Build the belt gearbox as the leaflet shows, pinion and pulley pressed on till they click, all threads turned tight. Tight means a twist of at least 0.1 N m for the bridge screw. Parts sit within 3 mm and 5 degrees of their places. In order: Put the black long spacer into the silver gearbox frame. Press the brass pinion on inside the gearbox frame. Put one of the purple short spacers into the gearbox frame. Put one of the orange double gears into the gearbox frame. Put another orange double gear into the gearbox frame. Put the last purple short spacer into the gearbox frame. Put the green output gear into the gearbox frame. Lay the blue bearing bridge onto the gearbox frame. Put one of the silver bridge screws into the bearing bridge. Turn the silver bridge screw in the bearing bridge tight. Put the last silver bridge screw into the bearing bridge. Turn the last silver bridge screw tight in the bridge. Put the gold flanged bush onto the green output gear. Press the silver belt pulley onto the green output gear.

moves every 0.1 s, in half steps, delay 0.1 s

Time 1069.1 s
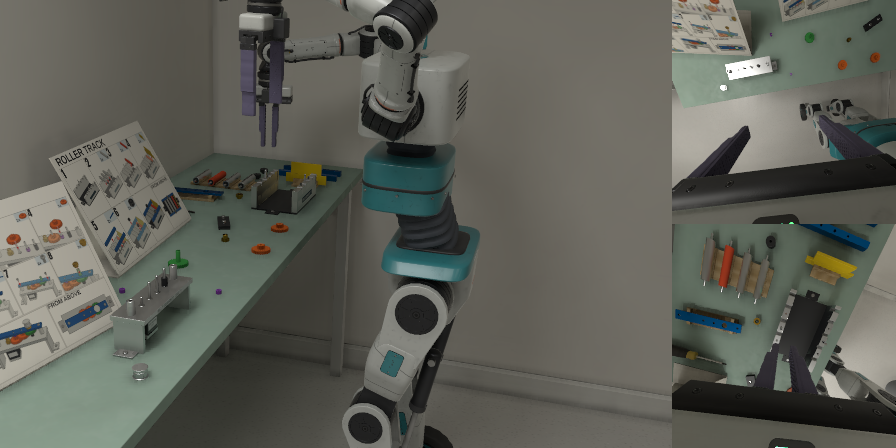C520 R455643802500600500600500494020e527568822 L468579618500600500527500596128e530532579

hold
hold
hold
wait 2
Le494506493
hold
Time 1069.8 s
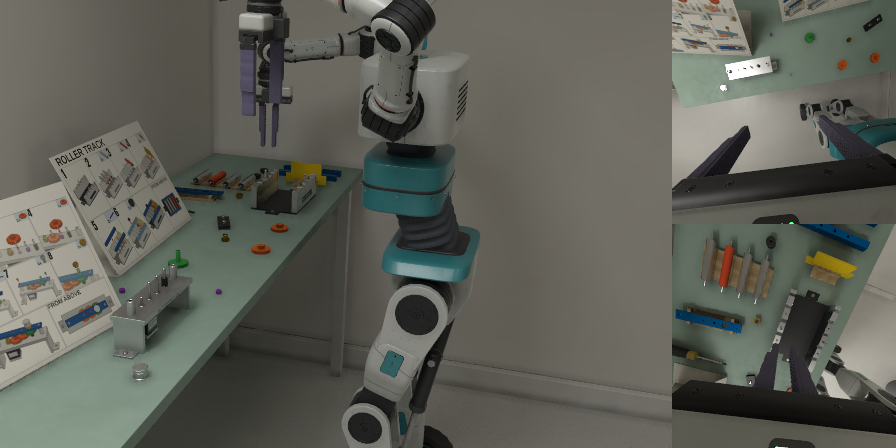C520 R455642802500600500600500494020e528568822 L468579618500600500527500596128e529533579

hold
hold
hold
hold
Le495506496
hold
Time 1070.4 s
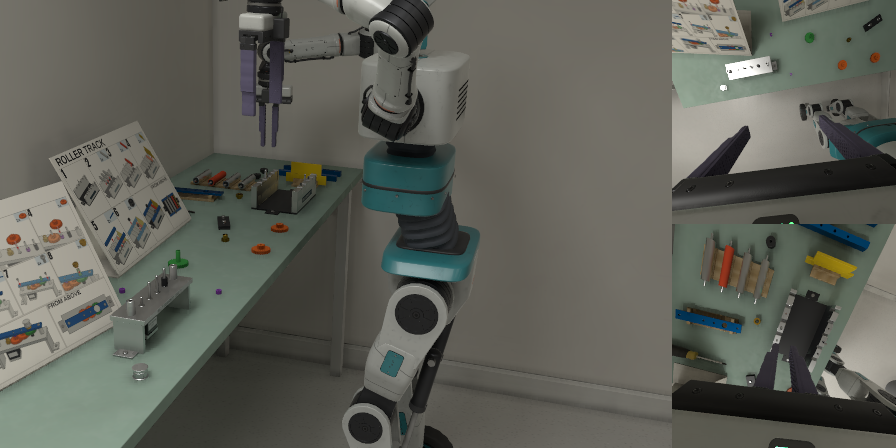C520 R455642802500600500600500494020e527568822 L469579618500600500527500596128e528533578

hold
hold
hold
Le513484511
Le525470525
Le525472525
